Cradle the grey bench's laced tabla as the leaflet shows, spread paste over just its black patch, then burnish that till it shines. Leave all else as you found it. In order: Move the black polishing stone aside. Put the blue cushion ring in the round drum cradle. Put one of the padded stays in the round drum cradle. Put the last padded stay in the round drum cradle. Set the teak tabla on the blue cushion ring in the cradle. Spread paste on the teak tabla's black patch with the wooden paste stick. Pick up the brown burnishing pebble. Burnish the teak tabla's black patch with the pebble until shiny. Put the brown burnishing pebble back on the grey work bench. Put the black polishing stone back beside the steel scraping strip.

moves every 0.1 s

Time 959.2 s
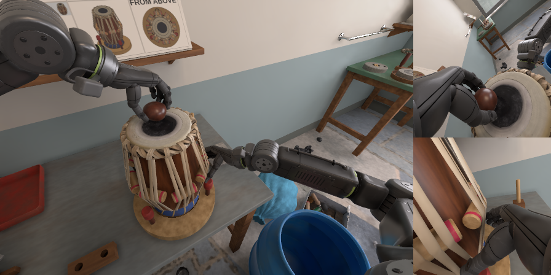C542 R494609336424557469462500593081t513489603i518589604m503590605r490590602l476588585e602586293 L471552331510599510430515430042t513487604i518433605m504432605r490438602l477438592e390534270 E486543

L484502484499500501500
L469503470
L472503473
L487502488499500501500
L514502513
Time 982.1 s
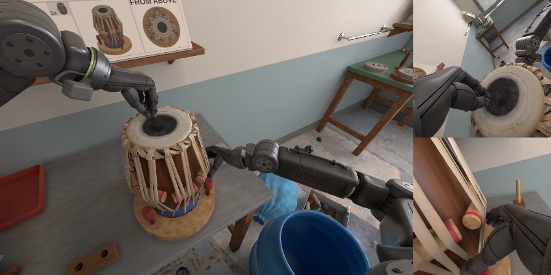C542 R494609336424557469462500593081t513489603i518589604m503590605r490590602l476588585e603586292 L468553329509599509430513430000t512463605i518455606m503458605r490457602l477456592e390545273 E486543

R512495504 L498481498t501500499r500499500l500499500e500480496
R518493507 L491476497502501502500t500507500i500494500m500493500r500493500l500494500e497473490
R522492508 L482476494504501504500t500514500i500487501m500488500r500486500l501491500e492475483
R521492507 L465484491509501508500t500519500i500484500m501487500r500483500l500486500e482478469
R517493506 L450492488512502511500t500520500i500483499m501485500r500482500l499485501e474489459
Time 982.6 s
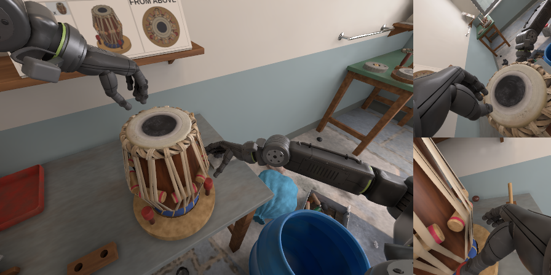C542 R502606339424557469462500593081t513489603i518589604m503590605r490590602l476588585e607581290 L460545328503599515428513432021t512477604i518442606m503445605r489442602l477444592e387535267 E486543

R510495504 L439499487515502514500t500520500i500482499m500484501r500482500l499480500
L435503489515502515500t500519500i500482500m500482501r500486501l499480498
L437510497516502516500t500517500i500484500m500481500r500485500l500483496
L442517506516503516500m500486500r500489500l501490497
L450524515516503517500l501494498
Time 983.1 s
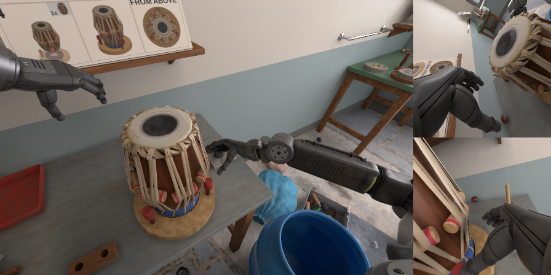C542 R504605340424557469462500593081t513489603i518589604m503590605r490590602l476588585e608579290 L436548326485592536423512437068t512501605i518420605m503422606r489421603l476420590e377539248 E486543

L457529522516503517500
L463534529517502517500
L467538535517502516500m500499499
L470541539517502516500
L473542541516502515500
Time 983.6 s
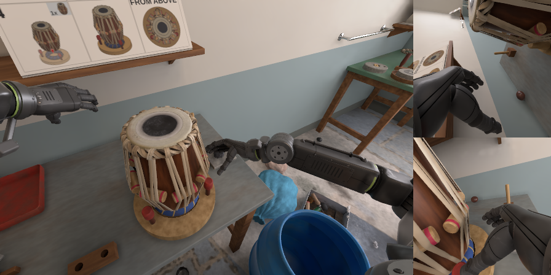C542 R504605340424557469462500593081t513489603i518589604m503590605r490590602l476588585e608579290 L417564342465573559418507443072t512503605i518419605m503418605r489418603l477418589e374548243 E486543

L475542541515502515500
L477539538514502514500
L482532531512502511500
L487523522509502508500
L494513512506501504500
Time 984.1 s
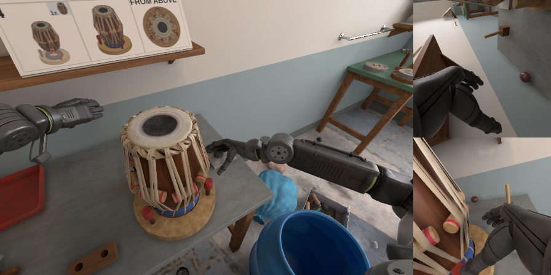C542 R504606340424557469462500593081t513489603i518589604m503590605r490590602l476588585e608579290 L408577356456556571416503446072t512503605i518419605m503418605r489418603l477418589e375556246 E486543

L498505505
hold
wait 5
L501499500
hold
hold
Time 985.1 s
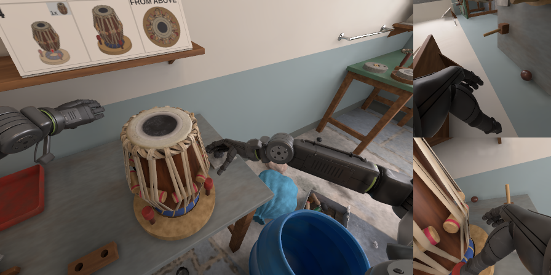C542 R504605340424557469462500593081t513489603i518589604m503590605r490590602l476588585e608579290 L408578357456553572416503446072t512503605i518419605m503418605r489418603l477418589e375557247 E486543

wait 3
L500501499
Re500502501 L500504499e500503501
Re501505501 L500508499e500507501
R500499499e501508502 L500511499e500511501
R500498499e501511502 L500514499e500515501
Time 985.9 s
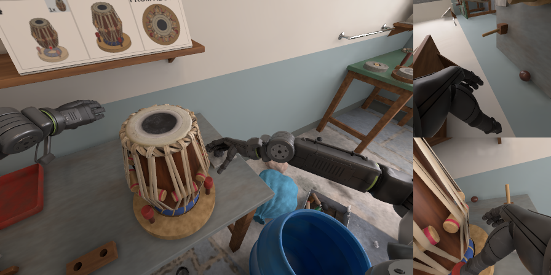C542 R504603340424557469462500593081t513489603i518589604m503590605r490590602l476588585e609578290 L408578358456553572416503446072t512503605i518419605m503418605r489418603l477418589e375557247 E486543

Re501513502 L500517499e500519501
Re501515502 L500521499e500521501
Re501516503 L501523499e500523501
Re501517503 L501524499e500525501
Re500518503 L501525499e500525501
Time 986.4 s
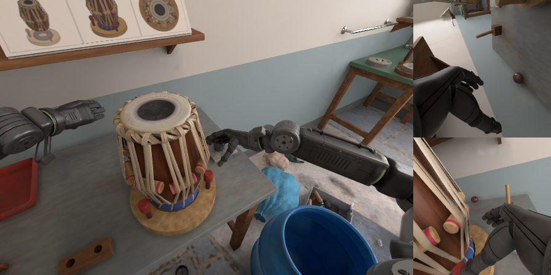C542 R504594340424557469462500593081t513489603i518589604m503590605r490590602l476588585e609575291 L408578358456553572416503446072t512503605i518419605m503418605r489418603l477418589e375557247 E486543

Re500517503 L500526499e500525501
Re500517503 L500526499e500524501
Re500517504 L500524499e500524501
Re499518504 L500523499e500525501
R500500499e499518504 L500521499e500523501
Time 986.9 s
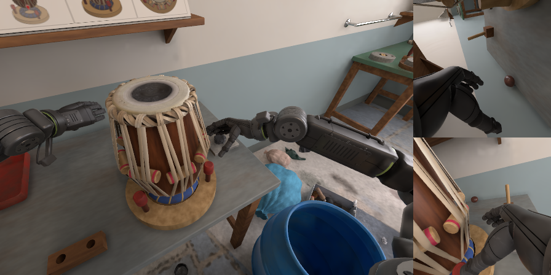C542 R504584340424557469462500593081t513489603i518589604m503590605r490590602l476588585e609572293 L408580358456553572416503446072t512503605i518419605m503418605r489418603l477418589e375558247 E486543

Re499518504 L500520499e500522501
Re499518505 L501517499e500521501
R500500499e499515504 L501514499e500518501
Re499511503 L501510499e500513501
L500507499e500509500
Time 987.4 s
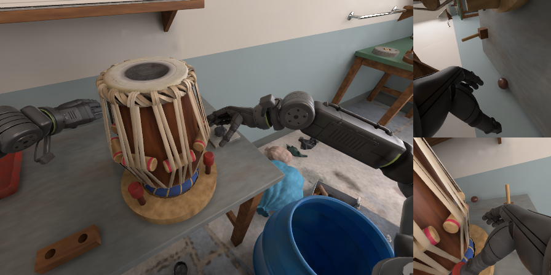C542 R504576340424557469462500593081t513489603i518589604m503590605r490590602l476588585e609570294 L408578358456553572416503446072t512503605i518419605m503418605r489418603l477418589e375557247 E486543

Le500505500
hold
hold
hold
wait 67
L503502506
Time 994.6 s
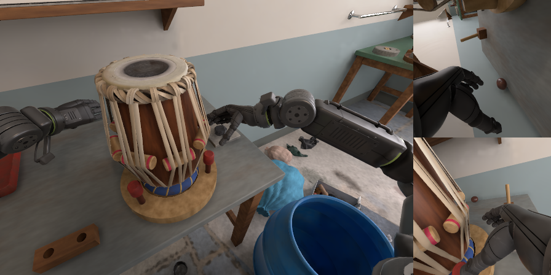C542 R504574340424557469462500593081t513489603i518589604m503590605r490590602l476588585e609570294 L408578358456553572416503446072t512503605i518419605m503418605r489418603l477418589e375557247 E486543

L506506515499499500500
L511512527
L514516536498498500500
L516519542499498500500
L517520544499497500500
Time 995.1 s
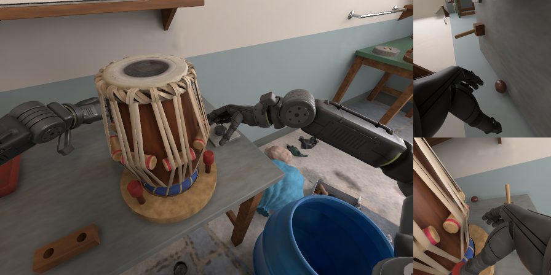C542 R504574340424557469462500593081t513489603i518589604m503590605r490590602l476588585e609570294 L411582367455554571417502445072t512503605i518419605m503418605r489418603l477418589e381560259 E486543

L517521545499497500500
L517520545498497500500
L517520545
L517519544499498501500
L515518540499497500500
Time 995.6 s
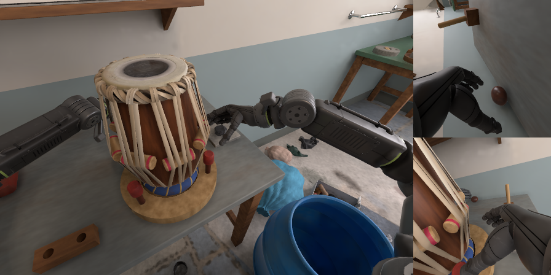C542 R504574340424557469462500593081t513489603i518589604m503590605r490590602l476588585e609570294 L418592387452557567419501442072t512503605i518419605m503418605r489418603l477418589e395563277 E486543

L513515534t500498500i500502500m500502500r500502500l500501501
L508512525t500496501i500503501
L503510517t500498500i500501500r500501500
L498509512t500496500i500503500m500502500
L495509509t500491500i500505500m500503500
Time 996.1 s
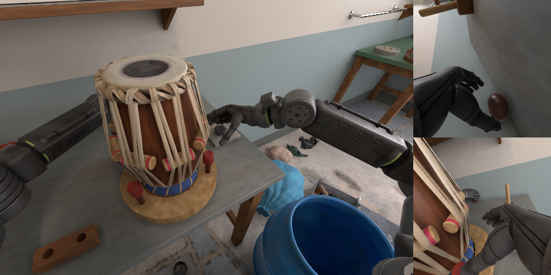C542 R504574340424557469462500593081t513489603i518589604m503590605r490590602l476588585e609570294 L421598400451557565420500440067t512500605i518421606m503420605r490420603l477419589e408565286 E486543

L493509508t500501500i500499500m500500501
L493508507
L493508507m500499500
L494508507
L494508507
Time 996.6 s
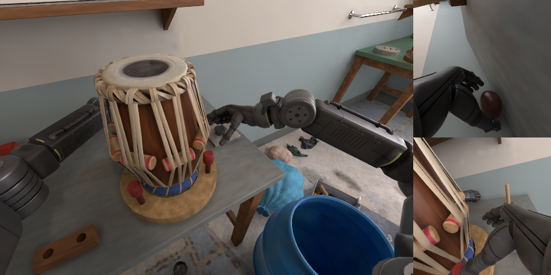C542 R504574340424557469462500593081t513489603i518589604m503590605r490590602l476588585e609570294 L418603404451557565420500440067t512500605i518421606m503421605r489420603l477419589e413566289 E486543

L494507506
L496505503
hold
hold
L500499498
hold
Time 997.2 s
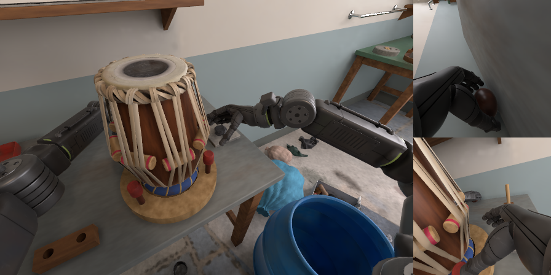C542 R504574340424557469462500593081t513489603i518589604m503590605r490590602l476588585e609570294 L417605406451557566420500440067t512501605i518420606m503421605r489420603l477419589e418567291 E486543

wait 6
Lt500502500m500501500l500498499
Lt500497500i500504500m500505500r500504500l500502501
Lt500497500l500502501
Lm500505500l500502501
Lt500498499i500504499m500505500r500504500l500504501
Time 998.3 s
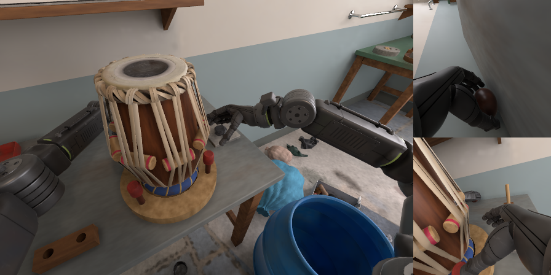C542 R504574340424557469462500593081t513489603i518589604m503590605r490590602l476588585e609570294 L417605406451557566420500440060t512498605i518424606m503426605r490423603l477421590e418567291 E486543

Lt500498499i500504499m500505500r500504500l500504502
Lt500497500i500505500m500505500r500504500
Lt500495500i500506500m500505500r500504500l500507501
Lt500494500i500506500m500505500r500505500
Li500505500m500499500
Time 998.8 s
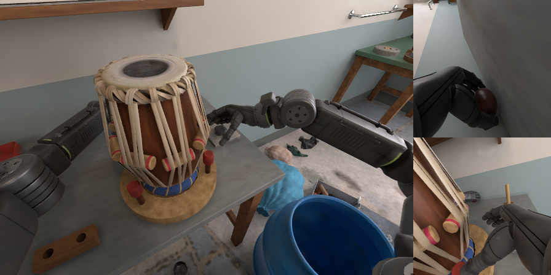C542 R504574340424557469462500593081t513489603i518589604m503590605r490590602l476588585e609570294 L417605406451557566420500440049t513494604i518432605m503431605r490430603l477430592e418567291 E486543

Lt500501500i500505500m500499500r500505500l500503500
Lt500492500i500504500m500503499r500507500l500505500
Lt501479498i500510499m500507499
Lt502466493i499515497m500510498
Lt503466492i499517497m500510498
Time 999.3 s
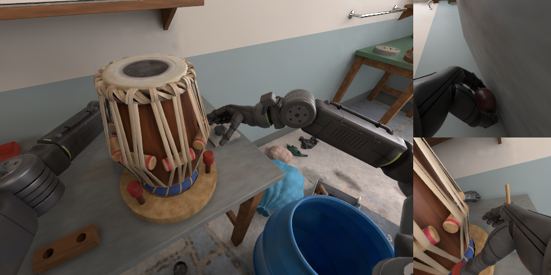C542 R504574340424557469462500593081t513489603i518589604m503590605r490590602l476588585e609570294 L417605406451557566420500440046t513491605i518434605m503431605r490437603l477435592e418567291 E486543

Lt503466491i499519496m500512497r500502500l500502500
Lm501513497l500503500
Lr500505499
Lt502467492i499520496r500505499
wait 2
Lt501467491r501502499
hold
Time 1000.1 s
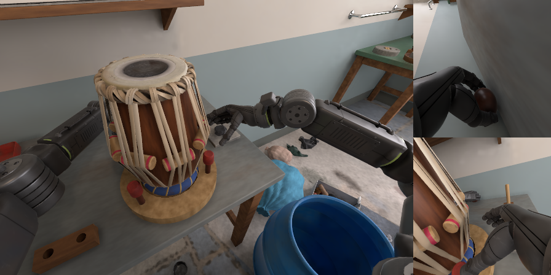C542 R504574340424557469462500593081t513489603i518589604m503590605r490590602l476588585e609570294 L417605406451557566420500440045t513491605i518434605m503431605r489440602l477438592e418567291 E486543

L500499496
hold
hold
hold
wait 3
L501497496
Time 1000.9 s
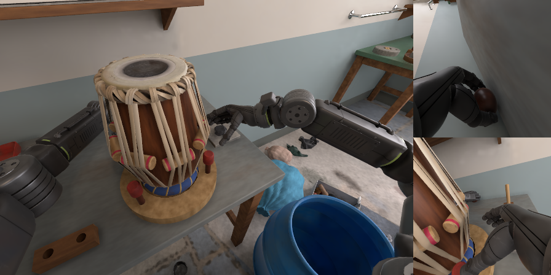C542 R504574340424557469462500593081t513489603i518589604m503590605r490590602l476588585e609570294 L417605406451557566420500440045t513490605i518434605m503431605r490439602l477438592e417567291 E486543

L502496494
L503495492e489493497
L503495491e488492496
L504494491e489494496
L504495492
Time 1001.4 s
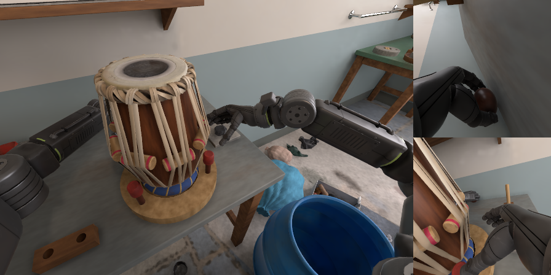C542 R504574340424557469462500592081t513489603i518589604m503590605r490590602l476588585e609570294 L418604404450557566420500440045t513490605i518434605m503431605r490439602l477438592e412565289 E486543

L503495494
hold
hold
hold
Lt500467491m501513498
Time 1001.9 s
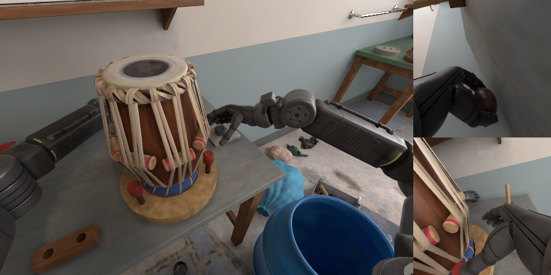C542 R504574340424557469462500593081t513489603i518589604m503590605r490590602l476588585e609570294 L419603403451557566420500440045t513490605i518434605m503431605r490439602l477438592e411565288 E486543

hold
hold
hold
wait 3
R500500499 L500497498
Re500498499 L500494498e502496501
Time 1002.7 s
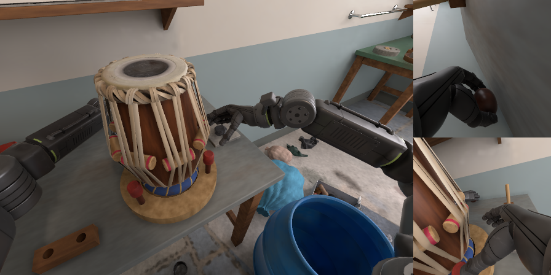C542 R504574340424557469462500592081t513489603i518589604m503590605r490590602l476588585e609570294 L419602403451557566420500440046t512491605i518434605m504431605r490439602l477438592e411565288 E486543

Re500495498 L500490498e502492501
Re500491498 L501487498e503488501
Re500489498 L501484498e502485501
Re501487497 L500481498e502482501
Re500486497 L500478498e502479501
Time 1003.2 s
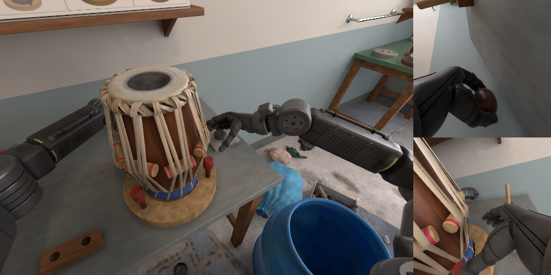C542 R504580340424557469462500592081t513489603i518589604m503590605r490590602l476588585e609571293 L419603403451557566420500440046t512491605i518434605m504431605r490439602l477438592e411565288 E486543

Re500484497 L500475498e502477501
Re500483497 L500474498e502475501
Re500482497 L500473498e502474501
Re499482497 L500472498e502474501
Re499483497 L500472497e502474501
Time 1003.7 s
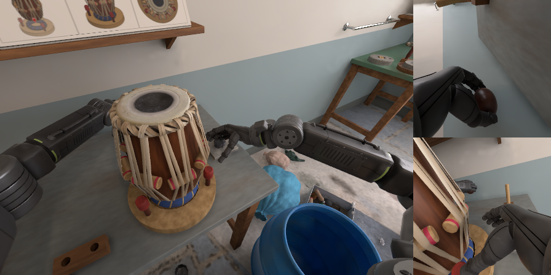C542 R504592340424557469462500592081t513489603i518589604m503590605r490590602l476588585e609576291 L419603403451557566420500440046t512491605i518434605m504431605r490439602l477438592e411566288 E486543

Re498483498 L500473497e501475501
Re498484498 L500474497e501476501
Re498486499 L500476498e502478501
Re498487499 L500478498e502480501
Re498489499 L501481498e502483501
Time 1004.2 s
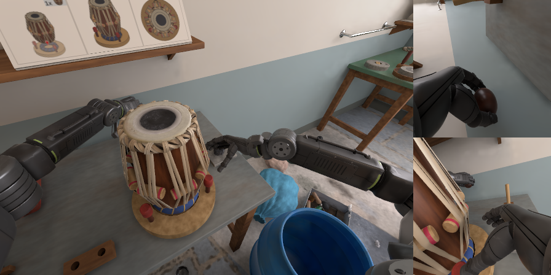C542 R504602340424557469462500592081t513489603i518589604m503590605r490590602l476588585e609579290 L419603403451557566420500440046t512491605i518434605m504431605r490439602l477438592e411566288 E486543

L501484498e502486501
L500488498e502490501
R500498498 L500492498
hold
R500498499
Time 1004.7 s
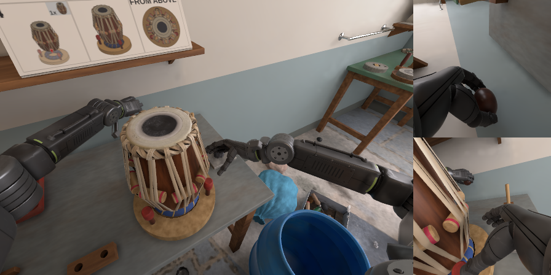C542 R504606340424557469462500593081t513489603i518589604m503590605r490590602l476588585e608579289 L419603403451557566420500440046t512491605i518434605m504431605r490439602l477438592e411565288 E486543

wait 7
Lt502467491m500513497r500502500
hold
hold
hold
hold
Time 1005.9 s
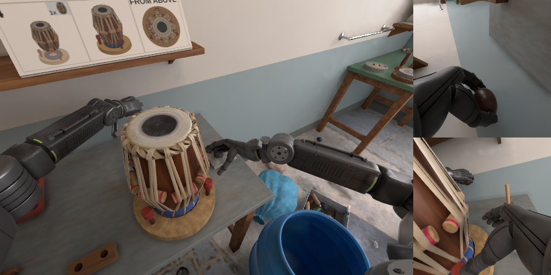C542 R504606340424557469462500593081t513489603i518589604m503590605r490590602l476588585e608579290 L419603403451557566420500440045t513490605i518434605m503431605r489439602l477438592e411565288 E486543

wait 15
L497502490500502500500
L493507481500505500500t500467491r501502500
L487513470500510500500
L482518461500513500500
L480522455500515500500
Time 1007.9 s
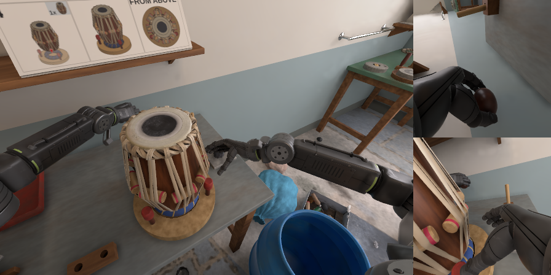C542 R504605340424557469462500593081t513489603i518589604m503590605r490590602l476588585e608579289 L416607395457557570415500447045t512490605i518434605m503431605r490439603l477438592e401567281 E486543

L479523453499516500500
L479524452499516500500
L479523453500517500500
L479523453500517500500
L478522454500517499500
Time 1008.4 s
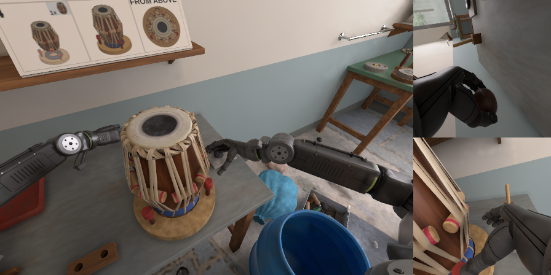C542 R504605340424557469462500593081t513489603i518589604m503590605r490590602l476588585e609579290 L407617376474557578405499469045t512490605i518434605m503431605r490439603l477438592e387576264 E486543

L478523454500517499500
L479523455501516499500
L481521458501516500500
L483518464501514500500
L487517473500510500500
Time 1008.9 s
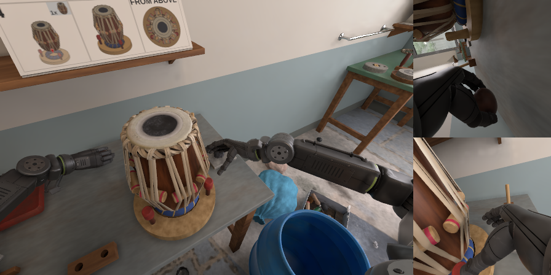C542 R504605340424557469462500593081t513489603i518589604m503590605r490590602l476588585e609579290 L399627358493557582400499492045t512490605i518434605m503431605r490439603l477438592e383584250 E486543

L492516482500506500500e500505494
L496517490
L498516495
L500514497
L501510499
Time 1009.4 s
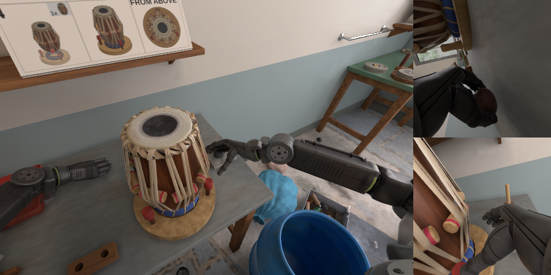C542 R504606340424557469462500593081t513489603i518589604m503590605r490590602l476588585e609579290 L397634353498557582400500497045t512490605i518434605m503431605r490439603l477438592e384587248 E486543

hold
hold
hold
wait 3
L500499500
hold
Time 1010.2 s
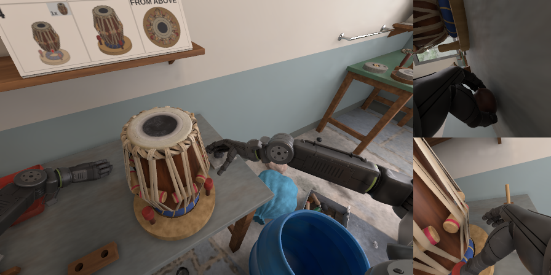C542 R504606340424557469462500593081t513489603i518589604m503590605r490590602l476588585e609579290 L397636354497557582400500497045t512490605i518434605m503431605r490439603l477438592e385588248 E486543

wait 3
Lt502467491i499520495r500502500
hold
hold
Lr501500500
hold
hold
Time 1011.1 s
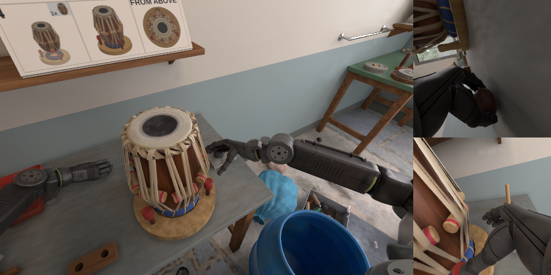C542 R504606340424557469462500593081t513489603i518589604m503590605r490590602l476588585e609579290 L397636354497557582400500497045t512491605i518434605m503431605r490439603l477438592e385588248 E486543

hold
Lr500502500
hold
hold
Lr500501500
hold
Lr500499500
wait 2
Lr500503500
Lr501504499
Lr500503500
Lr500499500
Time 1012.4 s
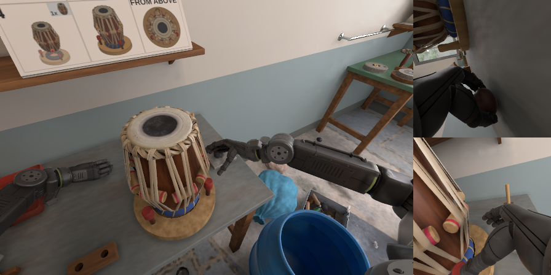C542 R504606340424557469462500593081t513489603i518589604m503590605r490590602l476588585e609579290 L397636354497557582400500497045t513491605i518434605m503431605r489439603l477438592e385588248 E486543

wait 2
Lr501502500
L501500499
hold
Lt501474495i499515497m501510498r500501500
L500500499t500491499i499505499m500504499r500500499
Lt500501500i500499500m500499500r500499500l500499500
